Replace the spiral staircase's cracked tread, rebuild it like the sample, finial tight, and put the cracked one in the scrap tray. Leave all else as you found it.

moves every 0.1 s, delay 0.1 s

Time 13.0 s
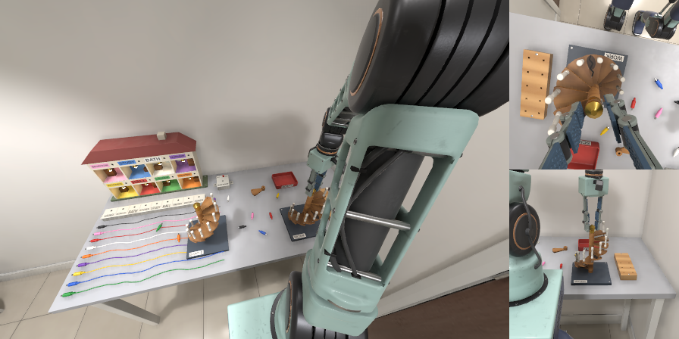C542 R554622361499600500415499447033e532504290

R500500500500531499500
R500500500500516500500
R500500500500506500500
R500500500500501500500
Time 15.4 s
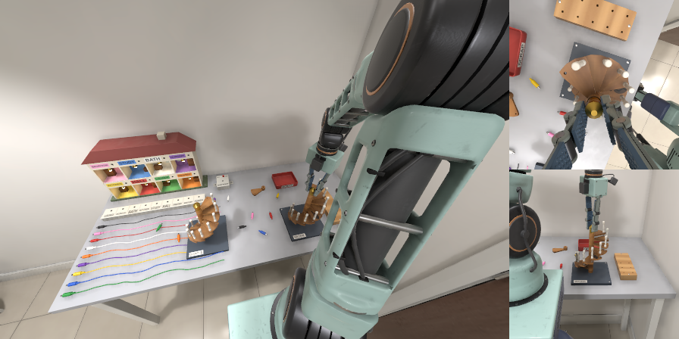C542 R554622360500600500578500437023e536504289

R500498500500445500500
R500498500500444500500
R500498499500445500500
R500498499500445500500
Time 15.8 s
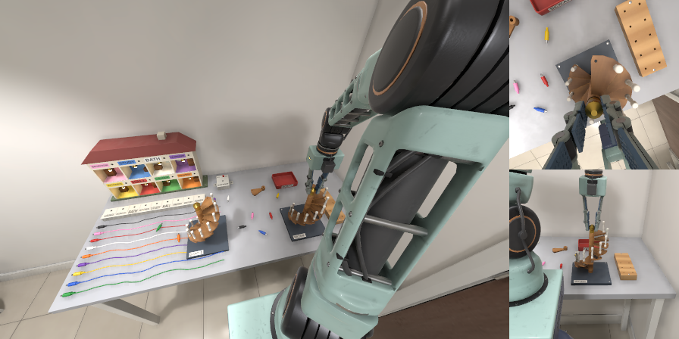C542 R554622360499600500599501516023e537504288

R500498500500445500500e507500498
R500498500500446500500
R500497500500446500500
R500497500500445500500
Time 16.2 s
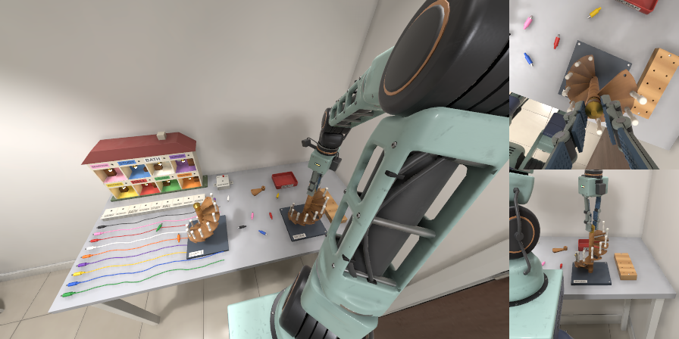C542 R554622360499600500556500583023e540505288

R500497500500445500500
R500497500500445500500
R500497500500444500500
R500497500500445500500
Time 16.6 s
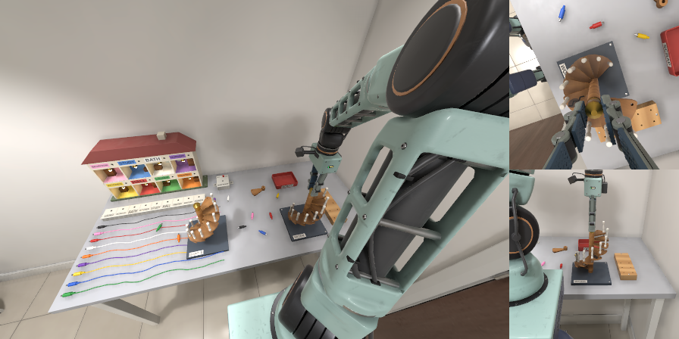C542 R554622360499600500477500597023e541505287

R500497500500446500500
R500497500500457500500
R500497500500468500500
R500497500500483500500
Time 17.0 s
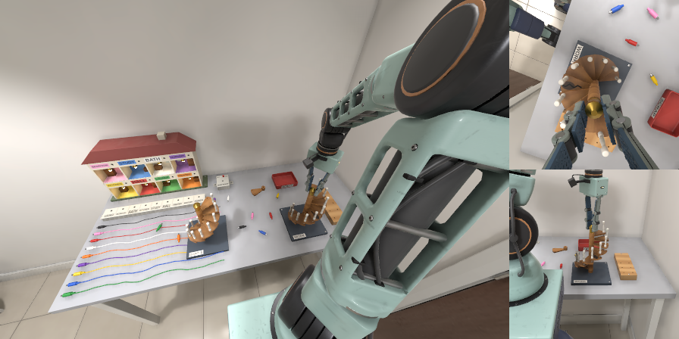C542 R554622360499600500419500559023e543505287

R500497500500494500500
hold
hold
R500497500500500500510
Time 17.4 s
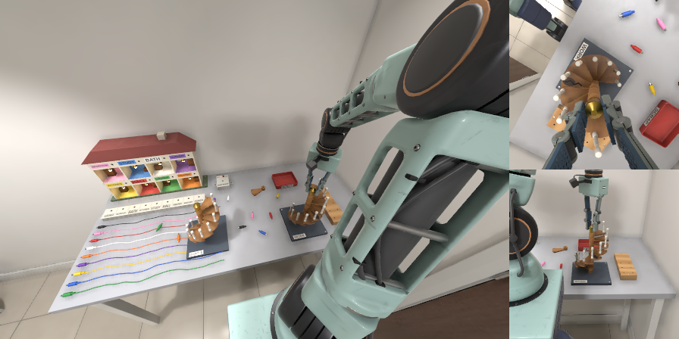C542 R554622360499600500414500550023e544505287

hold
hold
hold
R500501499500504500500
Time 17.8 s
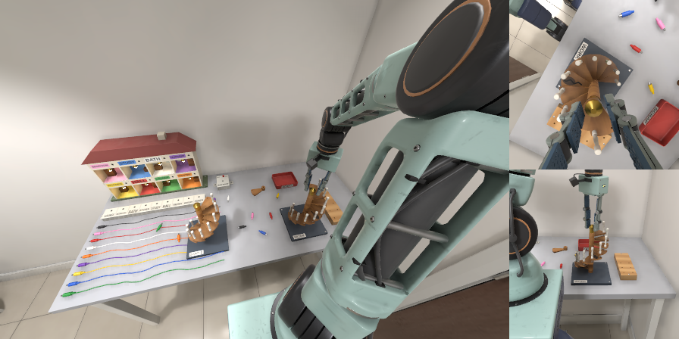C542 R554621361499600500413499550033e544505286

R500500499500523500500
R499500500500544500500
R499500500500554500500
R500501500500555500500
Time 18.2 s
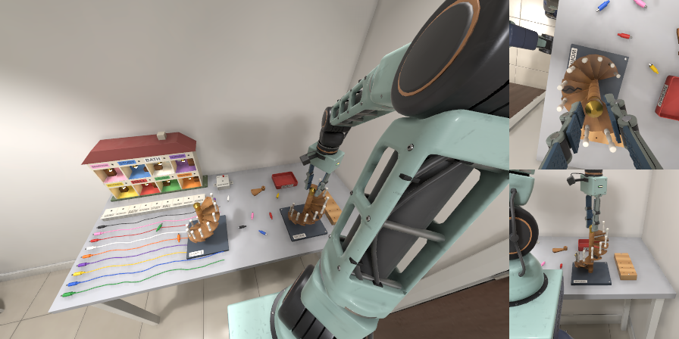C542 R554621361499600500443500582033e542505287

R500501500500555500500e499500501
R500500500500555500500
R500500499500555500500
R500500500500555500500
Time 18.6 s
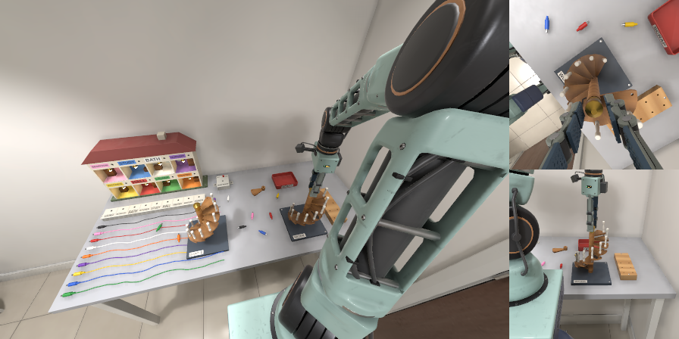C542 R554621361500600500522500598033e541505287

R500500500500555500500
R500500500500555500500
R500500500500555500500
R500500500500556500500
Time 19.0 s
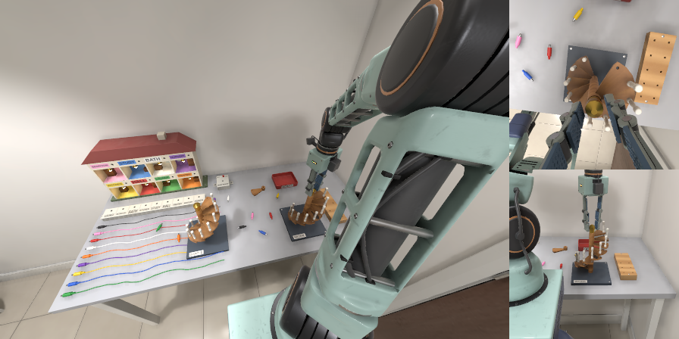C542 R554622360500600500587500550033e539504288

R500500500500555500500
R500500500500555500500
R500500500500555500500
R500500500500555500500
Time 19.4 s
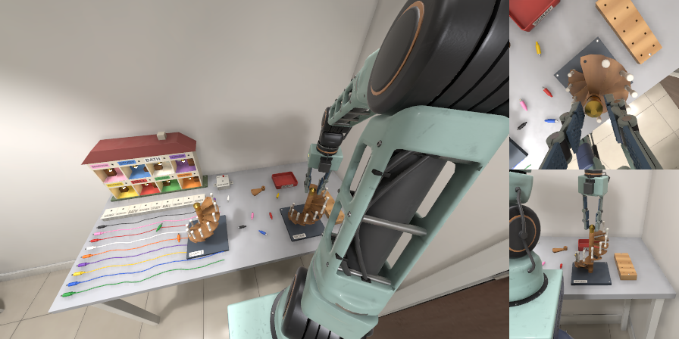C542 R554622360500600500595500469033e537504288

R500500500500555500500
R499500500500555500500
R499500500500555500500
R500500500500555500500
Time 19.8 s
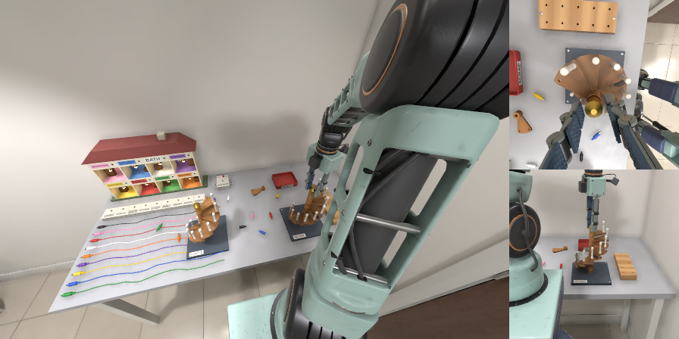C542 R554622360500600500542500409033e535504289

R500501500500555500500
R500501500500556500500
R500500500500555500500
R500500500500555500500e499500499
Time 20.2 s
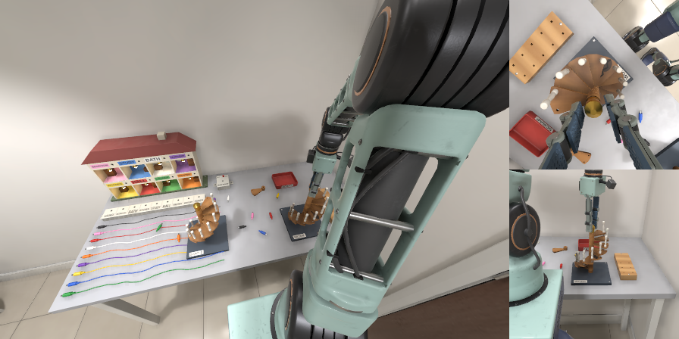C542 R554622360499600500462499408033e533504290

R500500500500555500500
R501500500500553500500
R500500500500544500500
R500500500500532499500
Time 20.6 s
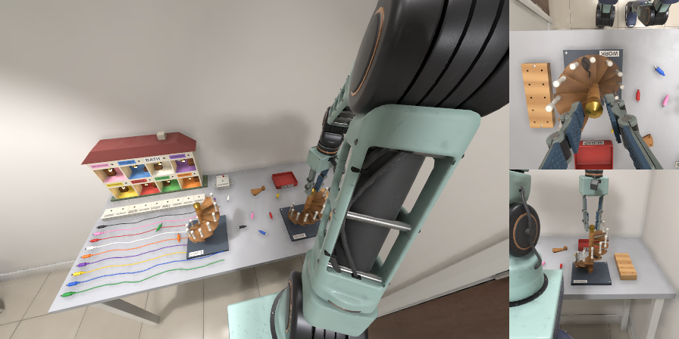C542 R554622361499600500407499463033e532504290

R500500500500517499500
hold
hold
R500500500500500500467
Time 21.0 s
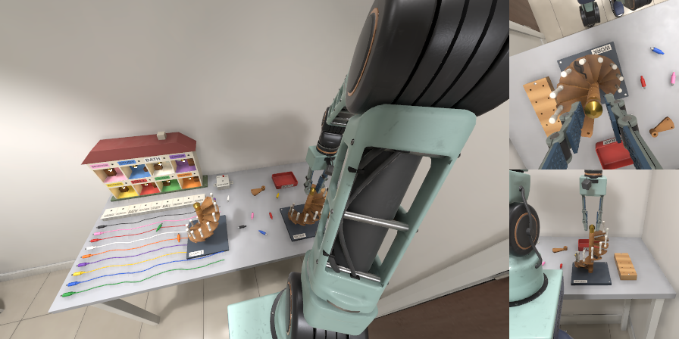C542 R554622361500600500401500484033e531504290

hold
hold
hold
hold
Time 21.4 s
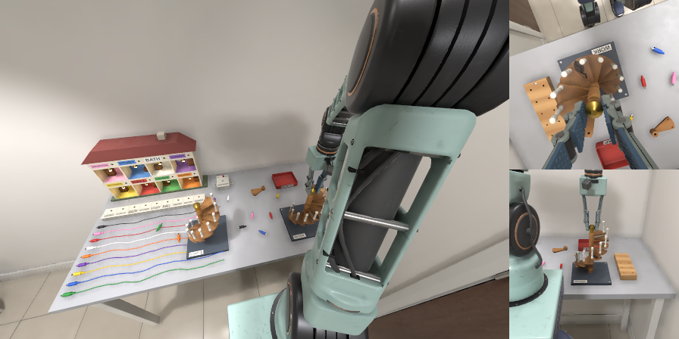C542 R554622361500600500401500484024e531504290

hold
R500500500500496501500
R500500500500477500500
R500500500500456500500
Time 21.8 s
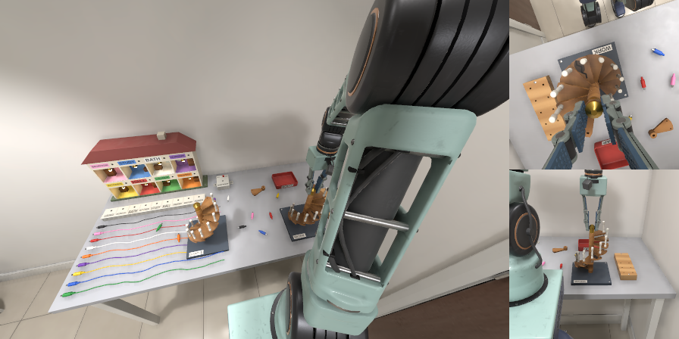C542 R554622361500600500403500477023e532504290

R500500500500447500500
R499500500500446500500
R499500500500444500500
R500499500500444500500
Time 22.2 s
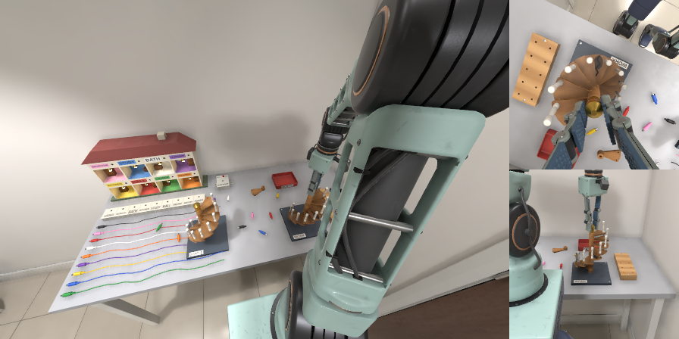C542 R554622361500600500447500415023e533504289

R500499500500445500500
R500499500500446500500
R499499500500445500500
R499499500500444500500
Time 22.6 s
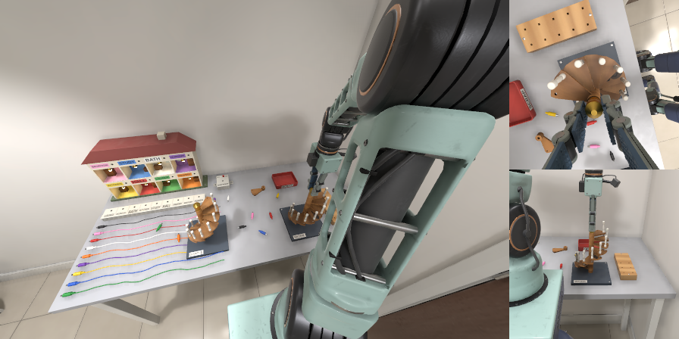C542 R554622361499600500527500404023e534504289

R500499500500444500500e507500498
R500499500500444500500
R500499500500446500500
R500499500500445500500
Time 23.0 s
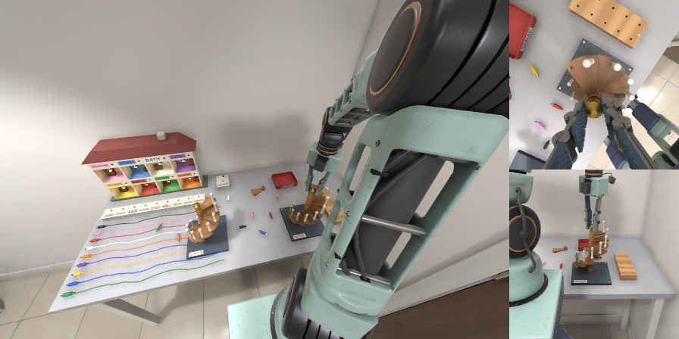C542 R554622361499600500589501455023e536504288

R500498500500445500500
R500498500500445500500
R500498500500445500500
R500498500500445500500
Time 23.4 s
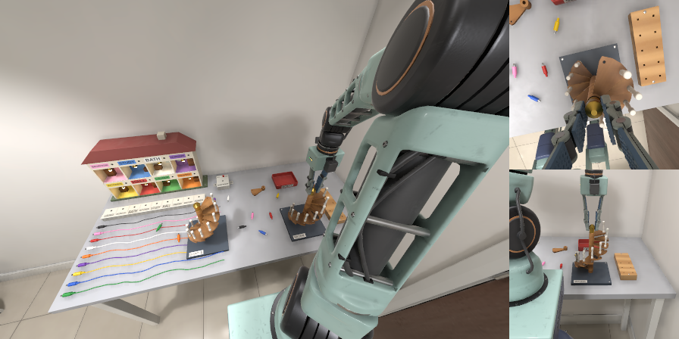C542 R554622360499600500594501535023e538504288

R500498500500445500500
R500498500500445500500
R500498500500445500500
R500498500500445500500
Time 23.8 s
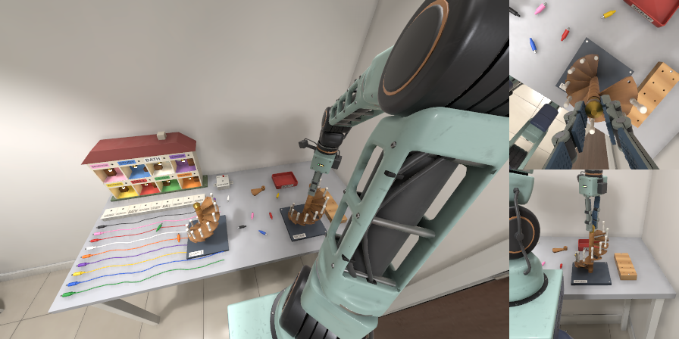C542 R554622360499600500538501592023e539505288

R500498500500444500500e507500497
R500497500500445500500
R500497500500445500500
R500497500500447500500
